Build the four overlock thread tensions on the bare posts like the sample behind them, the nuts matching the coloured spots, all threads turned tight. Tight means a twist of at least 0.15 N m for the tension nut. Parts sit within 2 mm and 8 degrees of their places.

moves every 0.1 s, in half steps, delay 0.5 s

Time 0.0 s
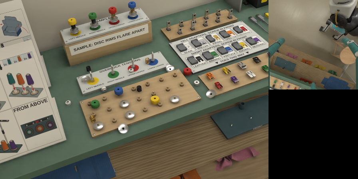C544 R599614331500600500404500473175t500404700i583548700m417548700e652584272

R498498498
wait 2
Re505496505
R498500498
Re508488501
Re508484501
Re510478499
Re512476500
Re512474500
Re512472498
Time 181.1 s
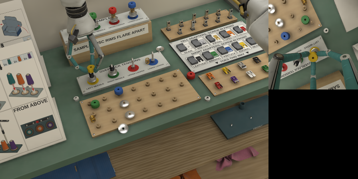C544 R449666446500600499418501557022t500482699i515508699m485509699e539583437

R502500498
R502502498
R502504498
R502504498
R502504498i489495496
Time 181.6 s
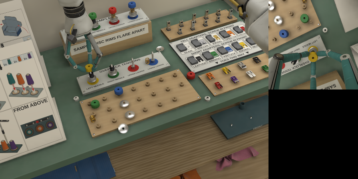C544 R448666447500600500417500555022t500482699i515508699m485509699e537584436

hold
R502502498
hold
R502500498
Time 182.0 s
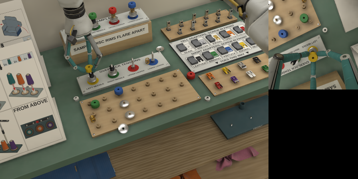C544 R448667447500600500417500555022t500482699i515508699m485509699e537584436

hold
hold
R502496498500548502500t500510497i488493496m512493496
R502496498500596502500t500511496i486492495m514491495
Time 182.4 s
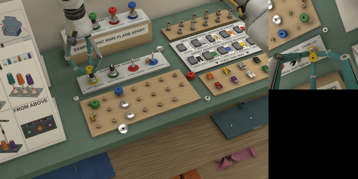C544 R448668447500600500417500555022t500482699i515509699m485509699e537585436

R502496498500632502500t500512496
R500496498500644500500i485493495
R500496498500648500500
R500496498500648500500
R502496498500648500500
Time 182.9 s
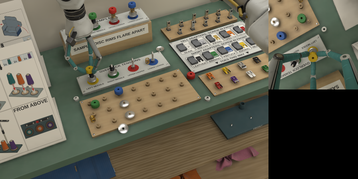C544 R448668447500600500425500566022t500482699i515508699m485509699e537584436

R502496498500648500500
R502496498502648500500
R502496498502650500500
R502498500502650500500i487491495m515491494
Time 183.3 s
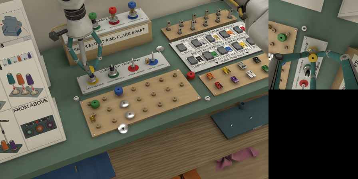C544 R448668447500600500499500600022t500482699i514509699m485508700e537584436

R502498500500648500500
R502496500500648500500
R502496500500648500500
R502496500502648500500
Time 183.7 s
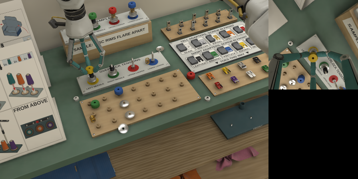C544 R448668447500600500576500565022t500483699i514509699m485509700e537584436

R502498500502648500500
R504498501502648500500
R504496501500650500500
R504496499500650500500
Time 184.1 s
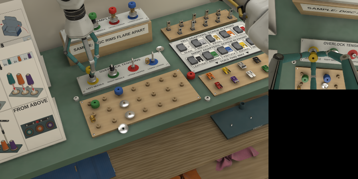C544 R448668447501600500599499483021t500483699i514509699m485509700e536585436

R504496499500650500500
R504496499502648500500
R502498498500648500500t500510497i484492494m514489494
R502498498500648500500
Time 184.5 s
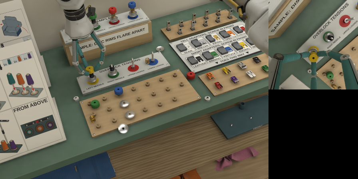C544 R448668447500600500551500414021t500483699i515509699m486510699e536585436

R502498498500648500500
R502496498500648500500
R502496496500640500500
R502496496500600500500
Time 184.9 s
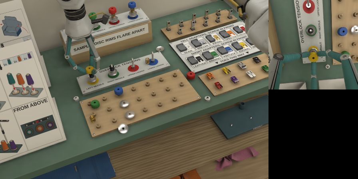C544 R448668447500600500466500406021t500483699i515509699m486510699e537584436

R502496498500554500500
hold
hold
hold
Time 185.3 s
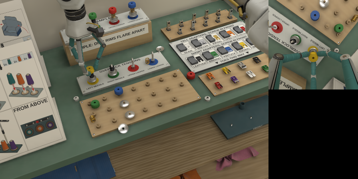C544 R448668447500600500406500466021t500483699i515509699m486509699e537584436

hold
R502496498500496500500t500505499i492496498m507495498
R502496498500484500500t500501500i500500501m500500501
R502498498500444500500t500499500i501500500m499500500
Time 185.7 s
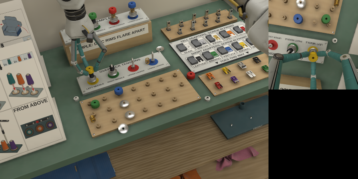C544 R448668447500600500400500499021t500482699i515508699m486509699e537584436

R502498498500398500500t500499499i501501499m499501499
R502498498500366500500t500498499i502501499m499501499
R502498498500352502500t500498500m499502500
R504496499500350502500
R504496499500348502500i502501500m497501500
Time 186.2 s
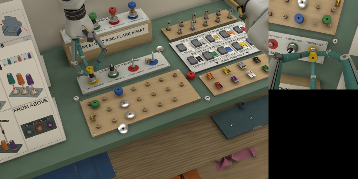C544 R448668447500600499400500493024t500481699i516509700m484509700e537584436

R504496499502348500500
R502496498502348500500
R502496496500348500500t500499500
R502496496500348500500
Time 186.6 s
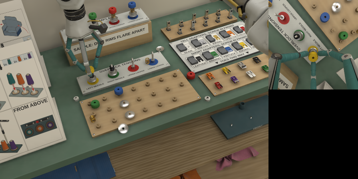C544 R448668447500600499433499426028t500479699i518510699m483511699e536584436

R502498498500348500500
R502498498500348500500
R502498498500348500500
R502496498500348502500
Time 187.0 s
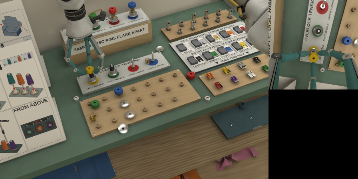C544 R448668447500600500515500401032t500478699i520511699m481511699e537584436

R504496499500348502500
R504494499500348502500
R502496498500348500500
R502496496500348500500
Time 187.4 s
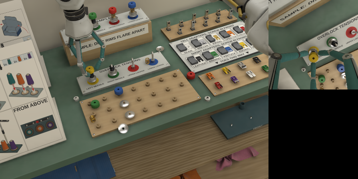C544 R448668447501600500587499450032t500477699i520511699m481511699e536584436

R502498496500348500500
R504496499500348500500
R504496499500348500500
R502496498500348500500
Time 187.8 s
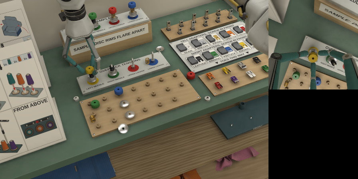C544 R448668447500600500593500537032t500477699i520511699m481511699e537584436

R502498498500348500500
R502498498500348500500
R502496498500348500500
R502496498500356500500
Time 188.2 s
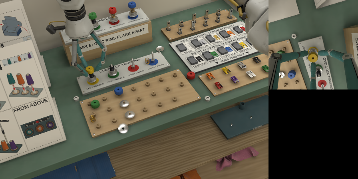C544 R448668447500600500529500596032t500477699i520511699m481511699e537584436

R502496498500398500500
R504498499500446500500
hold
hold
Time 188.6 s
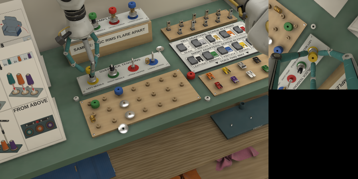C544 R448668447500600500443500582032t500477699i520511699m481511699e537584436

R502496496
hold
R502496496500502500500t500504500i496498500m504498500
R502496498500506500500
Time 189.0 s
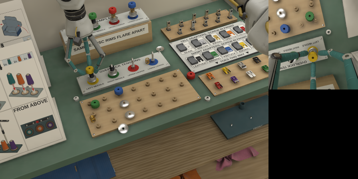C544 R448668447500600500408500540032t500477699i520511699m481511699e537584436

R502496498500534500500i496498500m504498500
R502496498500580500500t500499500i496498500m504498500
R502496498500620500500i496498500
R504496499500642500500t500502499i498499499m502498499
R504496499500650500500t500507498i492496497m507494497
R504496499502652500500t500511497i487493495m513491495
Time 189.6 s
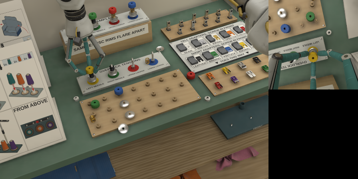C544 R448668447500600500409500540026t500480699i517510699m483510699e537584436

R504496499502652500500t500511497i485492494m514490494
R502496496502652502500
R502496496500652502500i485494495
R502496496500652502500
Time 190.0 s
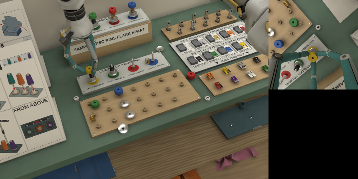C544 R448668447500600500446500584025t500480699i516508700m485511700e536584436

R502496496500652500500t500508498i487496496m510490496
R502496498500652500500t500506499i489497497m508491497
R502496498500652500500t500507498i487496496m511489496
R502496498500652500500t500509497i486494495m513488494
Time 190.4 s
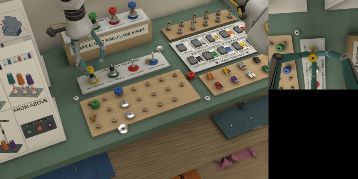C544 R448668447500600500532500595022t500481698i515507699m487511699e537584436

R502496496500652500500i485493495m514488494
R502496496500652500500
R502496498502652500500
R500496498502652500500m514489494
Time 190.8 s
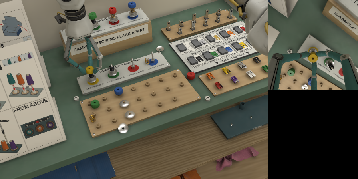C544 R448668447500600500594500535022t500482699i515508699m486511699e537584436

R500496498500652500500
R500496498500652500500
R502496498500652500500
R502496498500654500500
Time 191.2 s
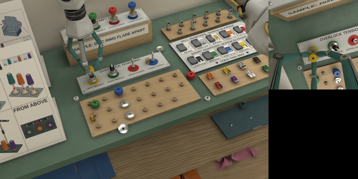C544 R448668447500600500586500448022t500482698i515508699m486511699e537584436

R502496500500654500500
R502496500500652500500
R502496500500652500500i484494494m513490495
R502496500502652500500
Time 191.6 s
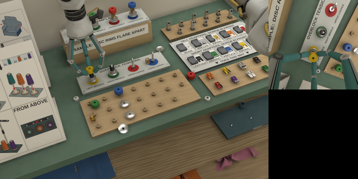C544 R448668447500600500513500401022t500482698i515508699m487511699e537584436

R502496500502626500500
R502496500500578500500
hold
R504496501500510500500
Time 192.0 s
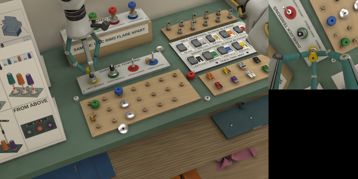C544 R448668447500600499430500428022t500482698i515508699m487510699e537584436

hold
hold
R504496499502496500500t500508498i488496496m510493496
R504496499500484500500t500503499i496499499m503498499
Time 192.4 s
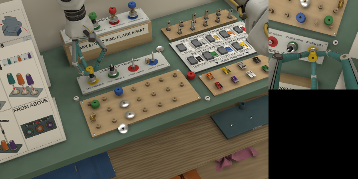C544 R448668447500600500400500494022t500481698i515508699m486510699e537584436

R504496499500444500500t500499500i501500500m499500500
R502496500500398500500t500498500i501500500m499501500
R502496498500366500500t500498500i502500500m499501500
R502498498500354500500t500498500m499501500
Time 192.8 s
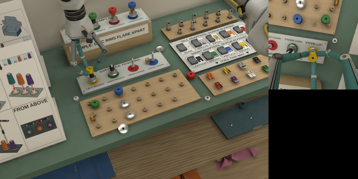C544 R448668447500600500400500499022t500482698i515508699m486510699e537584436

R504498499500350500500t500499500
R504498499500348502500t500501500
R504496499500348502500t500502500
R504496499500348500500
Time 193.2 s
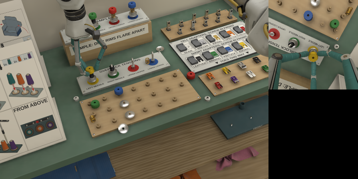C544 R448668447500600500407500462026t500480698i517510699m485511699e537584436

R502496496500348500500
R502496496500348500500
R502496498500348500500t500499500i501501500m499501500
R502496498500348502500m498501500
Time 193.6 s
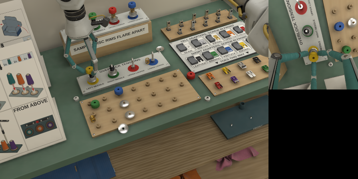C544 R448668447500600500471500404028t500479698i518510700m484511699e536584436

R502496498500348502500t500498501m498500500
R502496498500348502500i501501500
R504496499500348500500m499499500
R504498497500348500500t500499500m499500500
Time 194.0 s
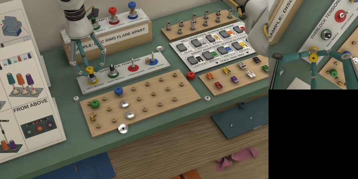C544 R448668447501600500556499417027t500480698i518510699m484511699e536584436

R502498496500348500500
R502496498500348502500
R502496498500348502500
R504496499500348500500
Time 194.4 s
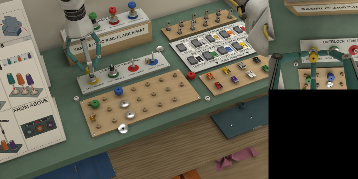C544 R448668447500600500600500492031t500478699i519511700m482512699e536584436

R504498499500348500500
R504496499500348500500
R504496499500348500500
R502496498500348500500
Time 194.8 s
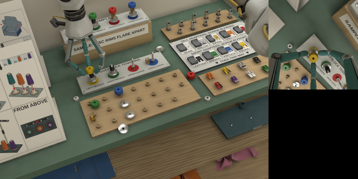C544 R447668447500600500568500573032t500477699i520511700m481512699e536584436

R502496496500348500500
R502498498500356500500
R504496499500398500500
R504496499500446500500
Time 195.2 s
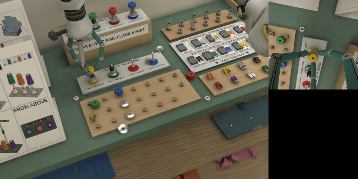C544 R448668447500600500485500599032t500477699i520511700m481512699e537583436

hold
hold
hold
hold
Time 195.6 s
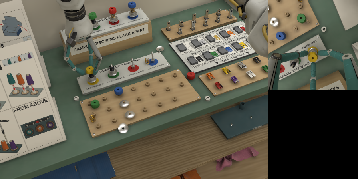C544 R448668447500600500415500553032t500477699i520511700m481512699e537583436

R502496498500504502500t500504500i495498500m504497500
R502496498500514502500
R504496499500556500500t500504500i496498500m504497500
R504498499500602500500t500499500i500499500m504498500
R502498498500634500500t500501500i498499500m501499500
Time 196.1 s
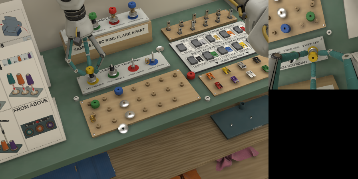C544 R448668447500600500408500540032t500477699i520511700m481512699e537583436

R502498496500646500500t500506498i492496497m506496497
R502496496500650500500t500511497i487493495m511493495
R504496497500652500500i487493495m513492495
R504496499502652500500t500510497i487493495m513491495
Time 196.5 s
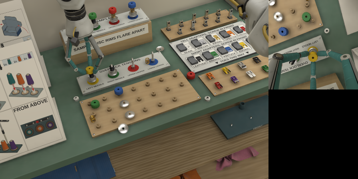C544 R448668447500600500417500556025t500480700i517509700m484509700e537583436

R502496498502652500500i486493495m514490495
R502496498502652500500t500511497i485493495
R502496498500652502500t500510497
R502496498500652502500i486492495m515490494
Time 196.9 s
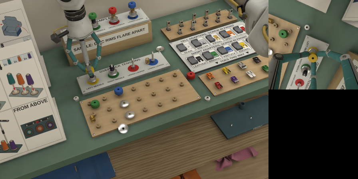C544 R448669447500600500487500599022t500482699i515508699m486510699e537583436

R502496498500652500500
R502496498500652500500
R502496498500654500500
R502496498502654500500
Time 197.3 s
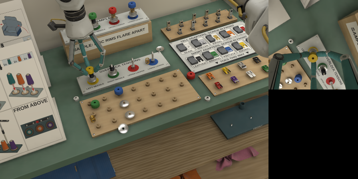C544 R448669447501600500570499572022t500482699i514508699m486510699e536584436

R502496498502652500500
R502496498500652500500
R502496498500652500500
R502496498500652500500i484493494m514489494
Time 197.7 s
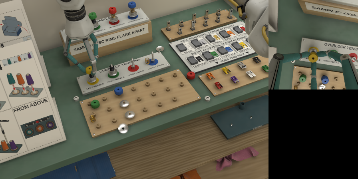C544 R448669447500600500600500491022t500483699i514509699m486510699e536584436

R502496498500652500500
R502496500500652500500
R502496500500652500500
R502496500500652500500
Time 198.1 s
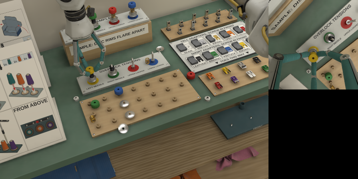C544 R448669447500600500554500416022t500483699i515508699m486510699e536583436

R502496498502652500500
R502496498502652500500
R502496498500644500500
R504496501500604500500
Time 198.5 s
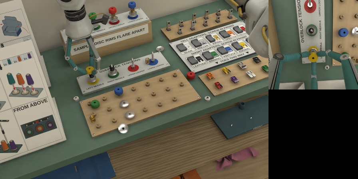C544 R448669447500600499469499405021t500483699i515509699m486510699e536583436

hold
R504496499i484494494m513490495
hold
hold
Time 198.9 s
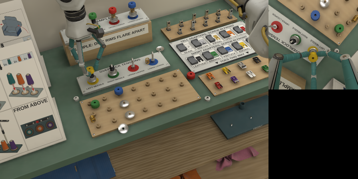C544 R448669447500600500406500465021t500482699i515508699m486510699e536583436

hold
R504496501500496502500t500505499i492497498m507495498
R504496501500486502500t500499500i500499500m501500500
R504494501500444500500i501500500m499500500
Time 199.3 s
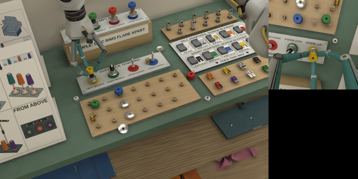C544 R448669447500600500400500499021t500482699i514508699m486509699e536583436

R504496501502398500500t500499500i501501500m499501500
R502496498500366500500t500498500i501500500m498501500
R504496497500354500500t500498500
R504496497500350500500t500499500i501499499
R504498499500348500500i500500499
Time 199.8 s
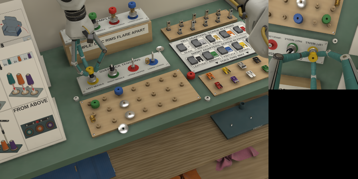C544 R448669447500600499400500496023t500481699i515509700m486510699e537583436

R502498498500348500500
R502498498500348500500
R502496498500348502500
R504496499500348502500i501500500m498501500
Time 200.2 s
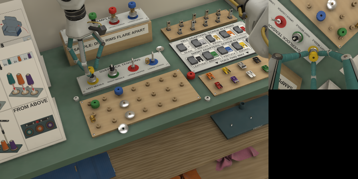C544 R448668447500600499424500435028t500479699i518511700m484511699e537583436

R504496499500348502500
R504496497500348500500
R502496496500348500500t500499500i501501500m499500500
R502496496500348500500
